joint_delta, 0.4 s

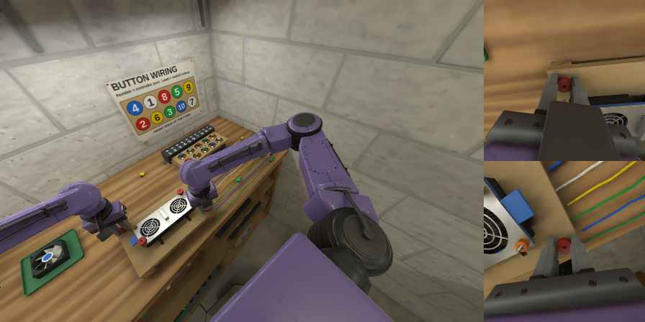R joints 98 45 70 116 -64 -89 -74, 429 -135 55, 0 0 -100, -16 -99 0, 23. L joints 110 26 52 87 -47 -75 62, 545 135 55, 0 0 -100, -16 -99 0, 23. Torso joints 773. Base. Camera 112 -51 630, 53 -44 -72, -63 -77 0

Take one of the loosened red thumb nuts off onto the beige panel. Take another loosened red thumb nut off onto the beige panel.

R500501500501500500500515 L501500499502499501501513 B500500500
